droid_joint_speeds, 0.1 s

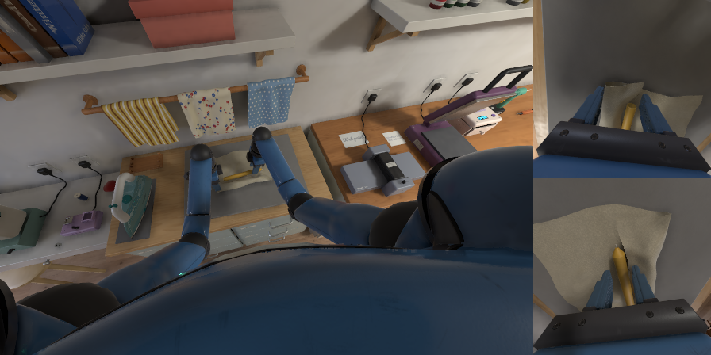R joints -13 23 77 12 -98 -80, 562 -61 905, -1 21 -98, -100 -8 -1, 34. L joints -11 16 91 0 -107 -74, 520 128 914, 0 0 -100, 100 8 0, 62. Torso joints 756. Base. Camera 94 -15 1663, 47 -11 -88, -23 -97 0

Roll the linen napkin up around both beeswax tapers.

[0.04, -0.11, 0.28, -0.30, -0.22, -0.08, 0.63, 0.00, -0.01, 0.01, 0.00, 0.00, 0.00, 0.34, 0.000, 0.000, 0.000, 0.00]
